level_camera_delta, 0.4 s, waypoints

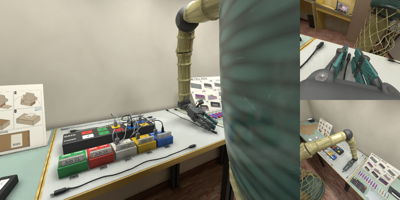R 318 279 707, 42 31 -85, -89 -2 -45, 21. Base. Camera 1096, 0 20 98, 100 2 0

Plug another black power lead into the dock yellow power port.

R502502493501505499501 B500500500
